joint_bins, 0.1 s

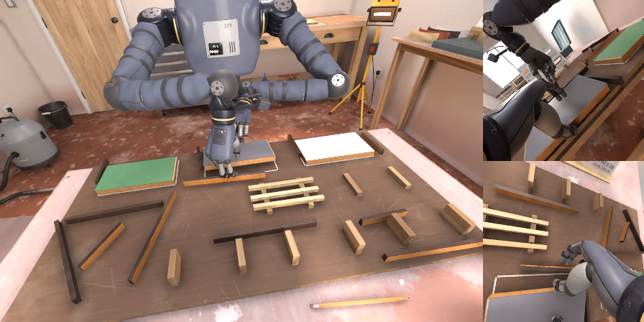R joints 68 18 -74 90 56 -100 95, 522 -23 80, -36 20 -91, 80 -45 -41, 39, tips 15 20 125, 24 74 126, 6 74 125, -10 40 66, -21 39 59. L joints 51 29 -107 132 -24 -87 90, 373 -13 44, 43 -18 -88, -82 33 -47, 65, tips 16 -4 125, 24 -84 126, 7 -84 126, -10 -40 66, -21 -39 60. Torso joints 633. Base. Camera 1009 -45 482, -78 7 -63, 14 99 -6

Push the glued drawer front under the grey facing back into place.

128 126 128 126 129 127 129 104 128 128 128 128 128 128 128 128 128 128 128 128 128 128 128 129 129 129 127 130 130 128 140 128 128 128 128 128 128 128 128 128 128 128 128 128 128 128 128 128 128 128
